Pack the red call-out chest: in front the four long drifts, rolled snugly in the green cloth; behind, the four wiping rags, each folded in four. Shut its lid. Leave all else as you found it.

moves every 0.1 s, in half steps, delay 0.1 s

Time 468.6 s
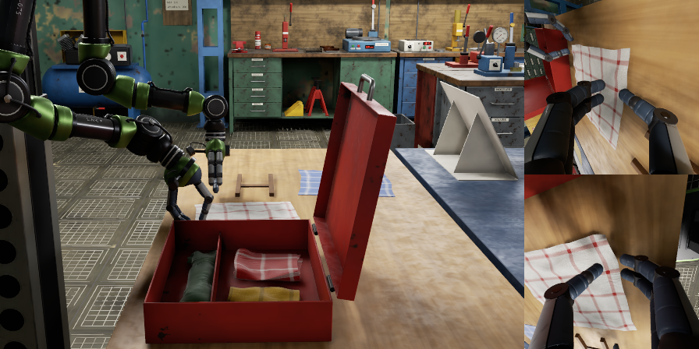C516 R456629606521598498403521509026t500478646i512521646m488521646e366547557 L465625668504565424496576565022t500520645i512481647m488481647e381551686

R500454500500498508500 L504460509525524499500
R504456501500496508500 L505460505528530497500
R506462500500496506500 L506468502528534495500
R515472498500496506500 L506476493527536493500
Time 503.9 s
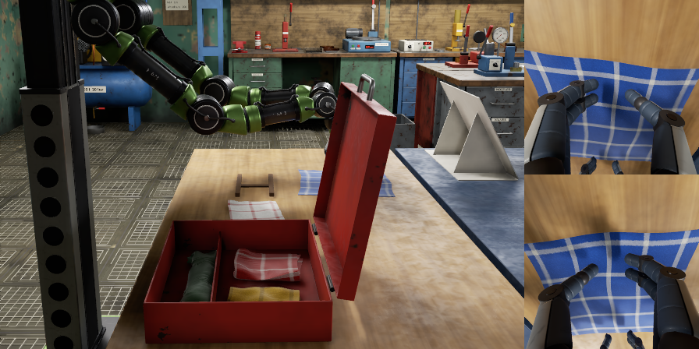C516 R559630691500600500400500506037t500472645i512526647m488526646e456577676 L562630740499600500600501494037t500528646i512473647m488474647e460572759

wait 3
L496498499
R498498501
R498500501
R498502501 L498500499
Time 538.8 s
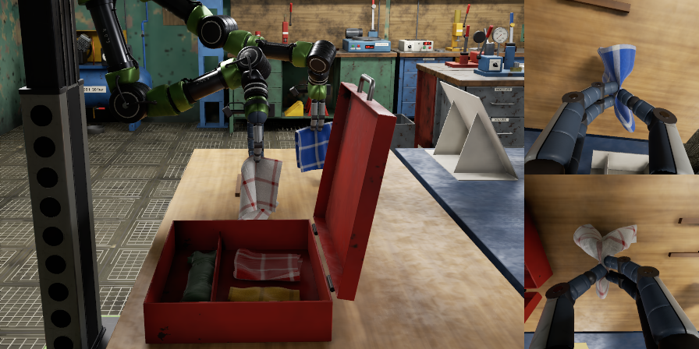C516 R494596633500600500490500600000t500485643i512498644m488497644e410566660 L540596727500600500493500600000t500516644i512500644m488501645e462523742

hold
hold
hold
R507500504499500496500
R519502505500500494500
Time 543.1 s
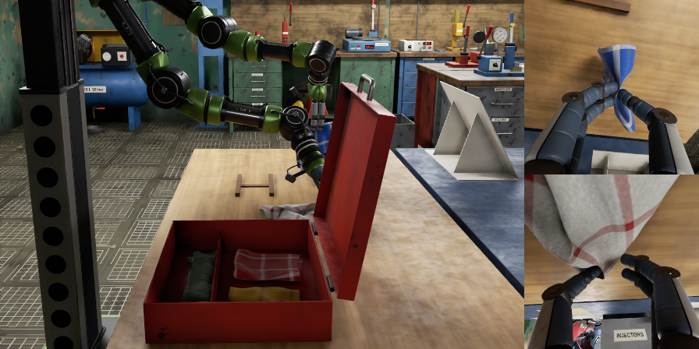C516 R545630636544590503493500600029t500476645i512522647m488522646e435556659 L540596727500600500493500600000t500516644i512500644m488501645e462524742

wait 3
R498496499
R498494499
R498492499
R499490502
R498484501
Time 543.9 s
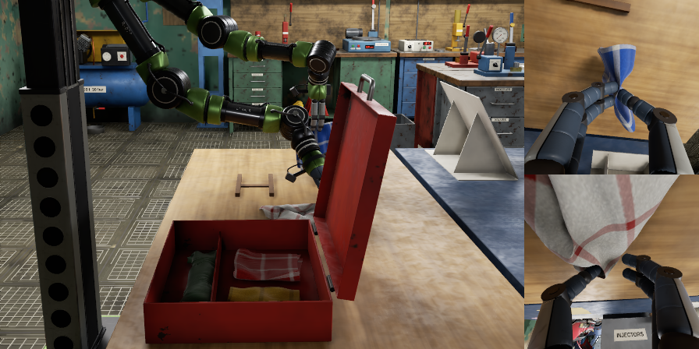C516 R545629636544590503493500600030t500476645i512523647m488523646e435556659 L540596727500600500493500600000t500516644i512500644m488501645e462524742

R497480503
R497482503
hold
R498494501
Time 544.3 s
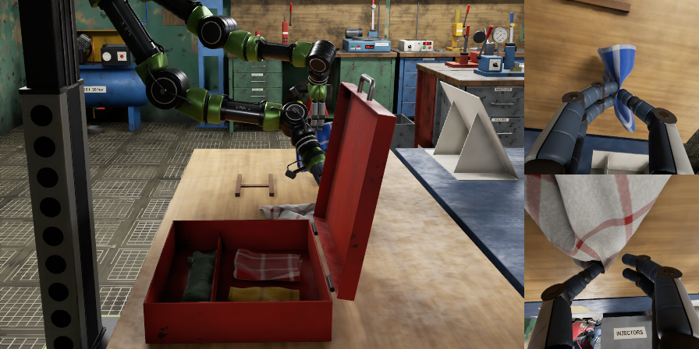C516 R545627636544590503493500600030t500476645i512523647m488523646e434557659 L540596727500600500493500600000t500516644i512500644m488501645e462524742

hold
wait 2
R492482500497496503500 L493488517500504500500
R484464498494492507500 L489476532500510500500
R470440496491484512500 L482462557500516500500
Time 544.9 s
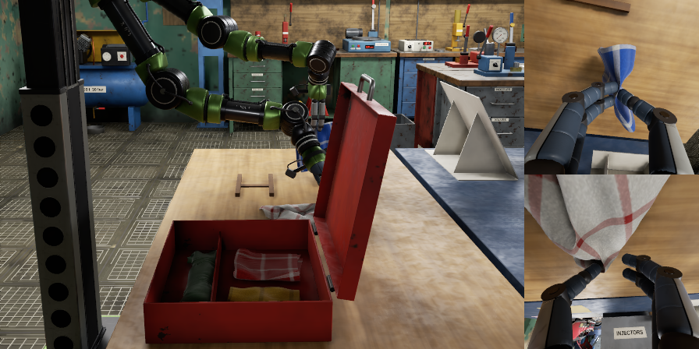C516 R545626636544590503493500600030t500476645i512523647m488523646e434557659 L540596728500600500493500600000t500516644i512500644m488501645e462524743

R460422495488478515500 L475452576499522498500
R451418499487474517500 L467454589499522498500
R445422504489474518500 L460458593501518498500
R442432507491474518500 L454466593500514500500
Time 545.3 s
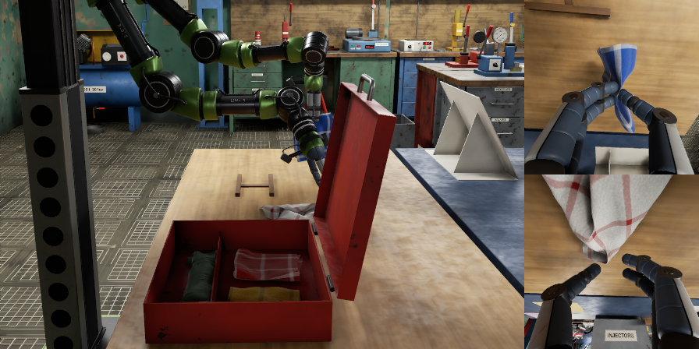C516 R539616635537593502482505598030t500476645i512523647m488523646e429559659 L537590738500600500503500600000t500516644i512500644m488501645e454537750

R439438510490474520500 L450470592502512501500
R435444511492474521500 L444476592500510500500
R432446513492474521500 L438478591500508500500
R426452513493474519500 L434482590500508500500
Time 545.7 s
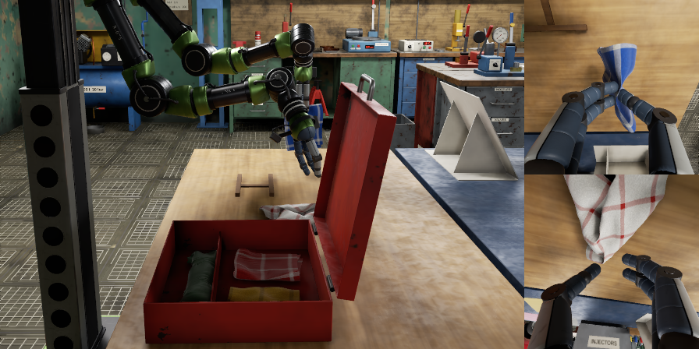C516 R530606636526596501467508594030t500476645i512523647m488523646e423562660 L530585752501600500511500599000t500516644i512500644m488501645e445547757

R424458512493474519500 L432484589502506501500
R418466511493476519500 L431488587
R415470506495478517500 L429490584
R410474502498478516500 L430492582499498502500
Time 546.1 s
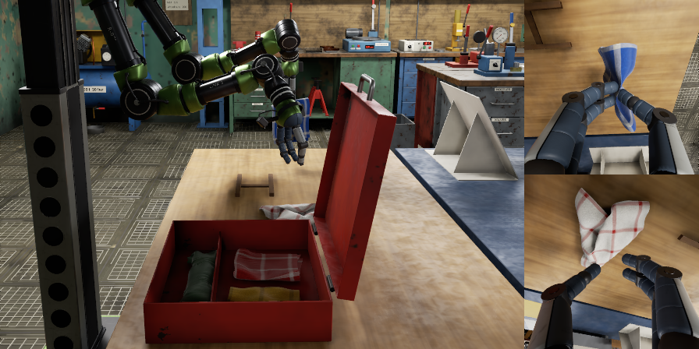C516 R517599638516599500454507588030t500476645i512523647m488523646e416564661 L519582767501600500515500599000t500516644i512500644m488501645e436555764

R405476497498478516500 L426492579499496502500
R399478491498478516500 L424494579500494500500
R398482486498480516500 L424496574500492500500
R408486487499484512500 L433496564
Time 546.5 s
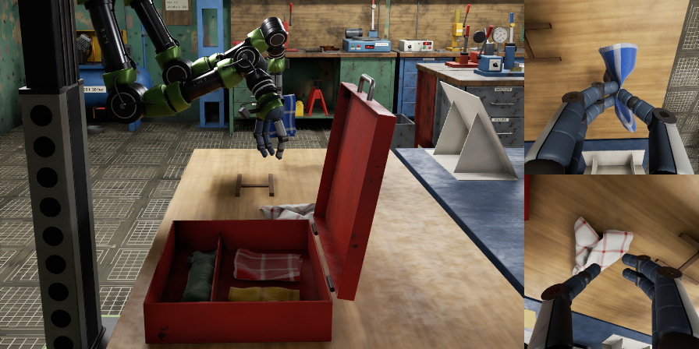C516 R503595638507600500443504582030t500476645i512523647m488523646e407567661 L508581780500600499513501599000t500516644i512500644m488501645e426560770

R427492488499486510500 L445498549
R452496493 L465498530502498501500
hold
hold
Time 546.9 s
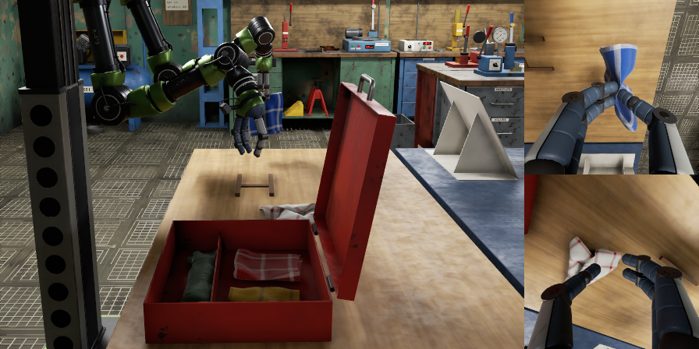C516 R490593636501600500436501577030t500476645i512523647m488523646e398568661 L498581789501600499510501599000t500516644i512500644m488501645e419563773

hold
hold
L498498501
hold
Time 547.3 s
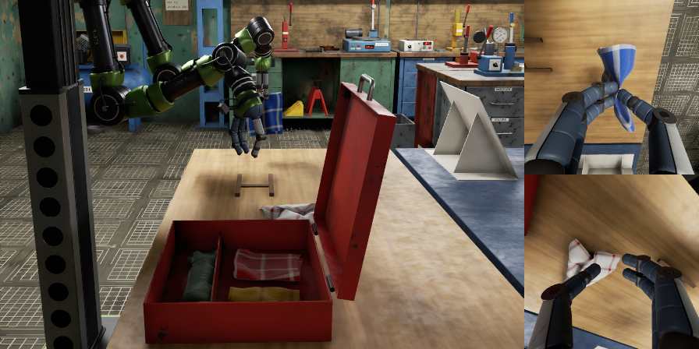C516 R489593636501600500435500576030t500476645i512523647m488523646e397568662 L498581789500600500510500599000t500516644i512500644m488501645e418563773

hold
hold
hold
L499500498
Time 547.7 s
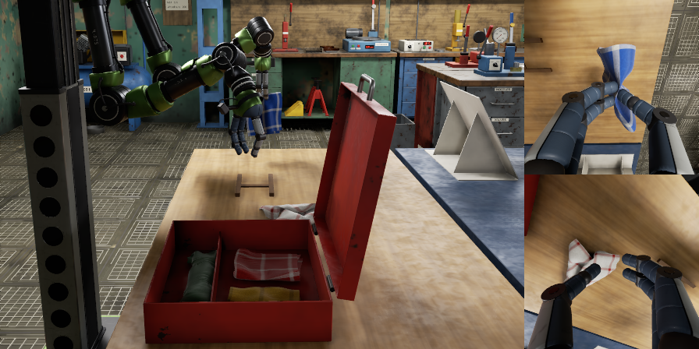C516 R489593636501600500435500576030t500476645i512523647m488523646e397568662 L498581790500600500510500599000t500516644i512500644m488501645e418563773

R499498498
hold
hold
hold
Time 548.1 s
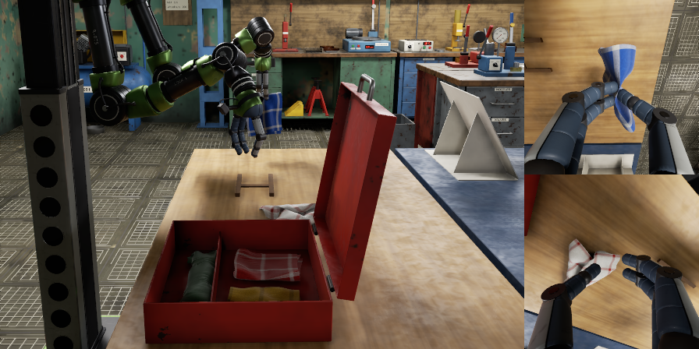C516 R489593636501600500435500576030t500476645i512523647m488523646e397568662 L498581789500600500510500599000t500516644i512500644m488501645e418563773

hold
R498500501
hold
hold
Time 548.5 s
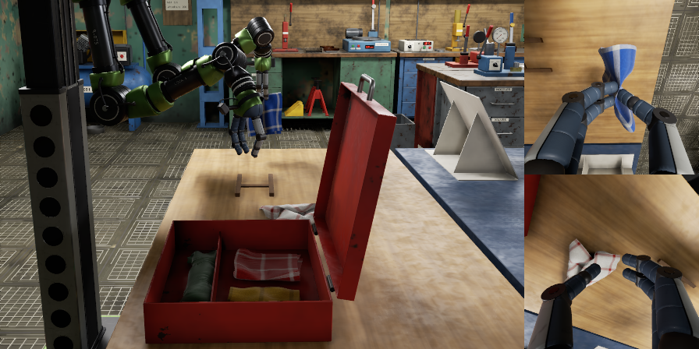C516 R489593636501600500435500576030t500476645i512523647m488523646e397568662 L498581789500600500510500599000t500516644i512500644m488501645e418563773

hold
hold
hold
hold
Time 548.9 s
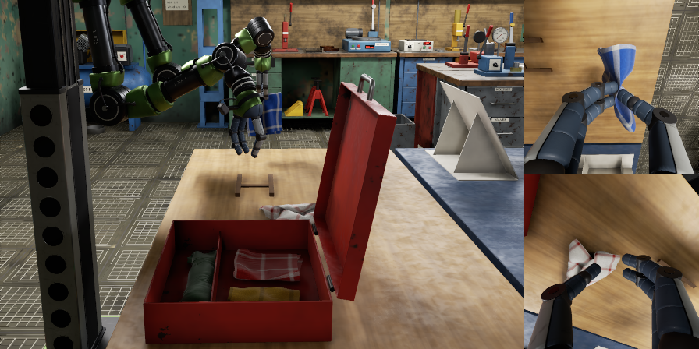C516 R489593636501600500435500576030t500476645i512523647m488523646e397568662 L498581789500600500510500599000t500516644i512500644m488501645e418563773

hold
hold
hold
hold
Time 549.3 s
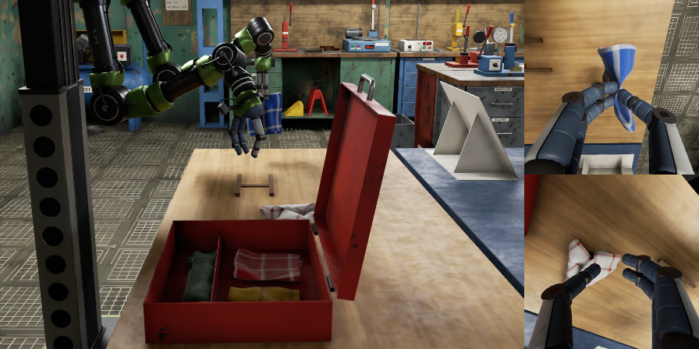C516 R489593636501600500435500576030t500476645i512523647m488523646e397568662 L498581789500600500510500599000t500516644i512500644m488501645e418563773

B500497500
B500491500
L498498499 B500485500
B500479500
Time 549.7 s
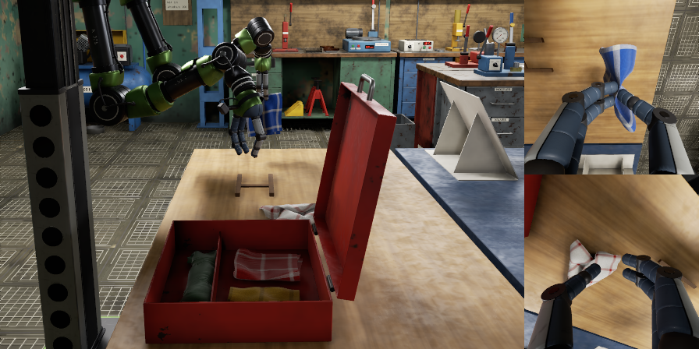C516 R489593634501600500435501576030t500476645i512523647m488523646e397568660 L498581788500600500510500599000t500516644i512500644m488501645e418563771

B499473500
B499468500
B499463500
B500458500
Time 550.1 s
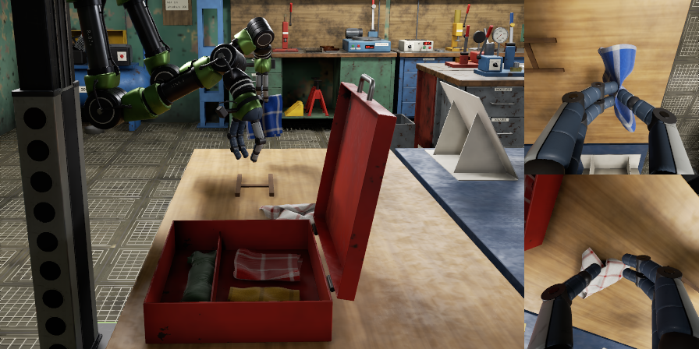C516 R489593622501600500435501576030t500476645i512523647m488523646e397568650 L498581776500600500510500599000t500516644i512500644m488501645e418563761

B500454500
B499450500
B499445500
B499441500
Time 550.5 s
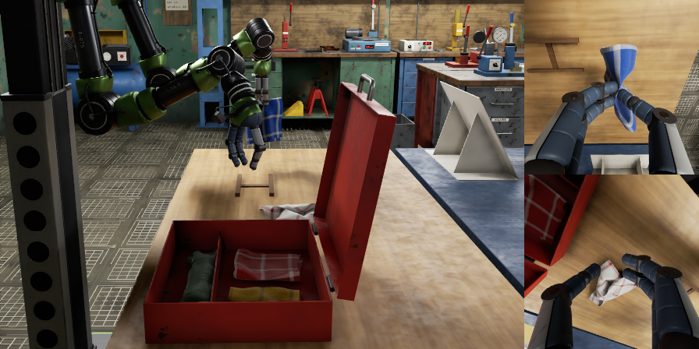C516 R489593603501600500435501576030t500476645i512523647m488523646e397568631 L498581756500600500510500599000t500516644i512500644m488501645e418563742

B499438500
B499435500
B499432501
B499430501
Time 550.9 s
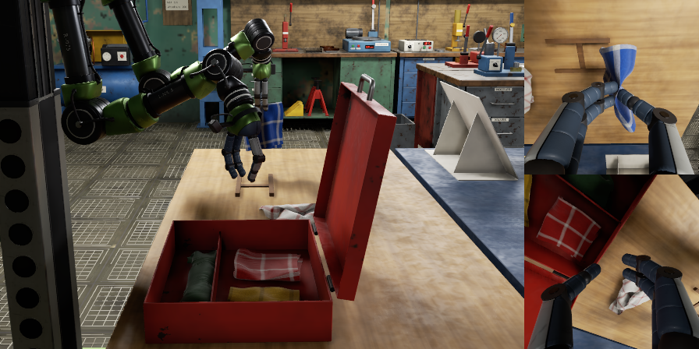C516 R488593576501600500435501576030t500476645i512523647m488523646e396568605 L497581730500600500510500600000t500516644i512500644m488501645e418563717

B498429500
B498428500
B499427500
B499426500
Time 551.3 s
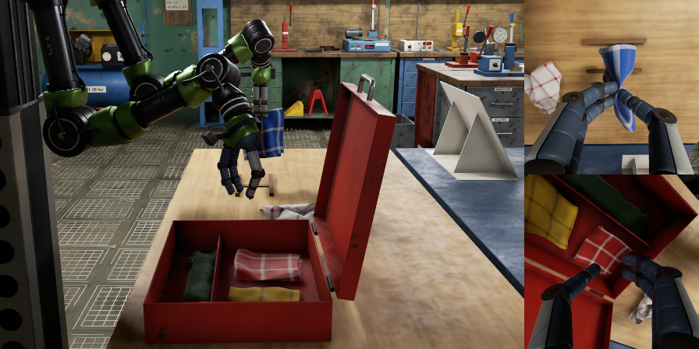C516 R488593546501600500435500576030t500476645i512523647m488523646e396568576 L497581700500600500510500600000t500516644i512500644m488501645e417563687

B499427500
B499427500
B499428500
B499430500
